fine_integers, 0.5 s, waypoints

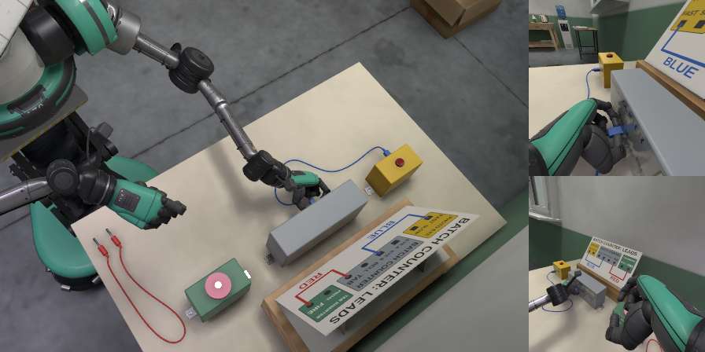R 518 60 293, 14 52 -84, 96 14 25, 13, tips 17 27 106, 17 67 108, 6 43 74, -10 40 66, -21 39 60. L 705 367 30, 61 -13 -78, -20 -98 0, 3, tips 18 -34 106, 22 -59 109, 6 -46 62, -10 -44 55, -23 -42 50. Base. Camera 843 -118 1202, -23 35 -91, 73 68 8
51845,6046,29340,-17629,-21922,-7530,1314,1717,2706,10645,1722,6697,10782,630,4343,7385,-973,3988,6567,-2096,3867,5982,70493,36685,3022,28880,-2900,10087,315,1768,-3413,10616,2224,-5904,10855,641,-4553,6224,-999,-4362,5533,-2253,-4215,5028,0,0,0

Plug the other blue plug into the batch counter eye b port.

51911,6032,29313,-17627,-21916,-7524,1308,1688,2716,10648,1719,6618,10756,626,4339,7390,-975,3985,6576,-2098,3886,5918,70750,36540,3146,28851,-2969,10133,1202,1789,-2754,10749,1715,-6635,10753,645,-4501,7196,-991,-4077,6187,-2116,-3954,5680,12,-6,-7
